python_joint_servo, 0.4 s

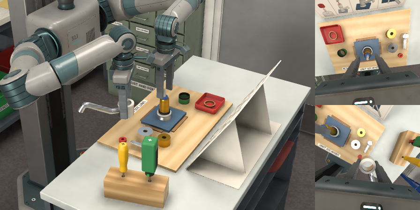R joints 111 54 -85 108 -72 106 -146, 536 -312 180, 2 1 -100, 39 -92 0, 53. L joints 112 6 -93 88 -68 90 -98, 554 -82 138, 0 0 -100, 1 -100 0, 58. Torso joints 595. Camera 1344 -1508 1150, -42 72 -55, 86 51 1
right.servo_j([1.940, 0.938, -1.482, 1.886, -1.249, 1.846, -2.543])
right.gripper.move(0.053)
left.servo_j([1.953, 0.098, -1.630, 1.533, -1.192, 1.565, -1.704])
left.gripper.move(0.058)
torso.move(0.595)

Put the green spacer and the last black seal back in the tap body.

right.servo_j([1.941, 0.933, -1.483, 1.883, -1.247, 1.850, -2.541])
right.gripper.move(0.043)
left.servo_j([2.011, 0.187, -1.602, 1.557, -1.140, 1.627, -1.752])
